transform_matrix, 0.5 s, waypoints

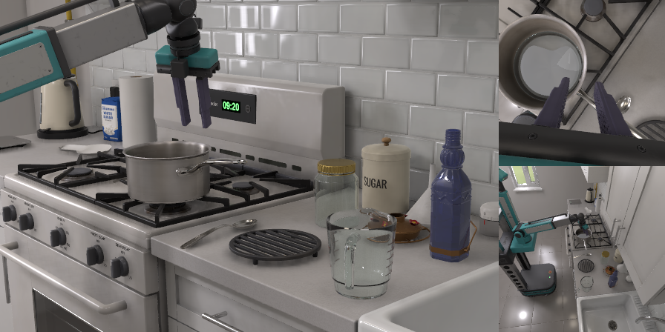R 752 -54 218, 25 19 -95, 45 -89 -6, 40. Camera -247 -1469 497, 61 76 -22, 77 -63 -2
matrix: 0.858 0.448 0.253 0.752 0.410 -0.892 0.190 -0.054 0.311 -0.059 -0.949 0.218; gripper: 0.040

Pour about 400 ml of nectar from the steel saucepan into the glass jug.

matrix: 0.854 0.455 0.251 0.761 0.417 -0.888 0.191 -0.049 0.310 -0.058 -0.949 0.197
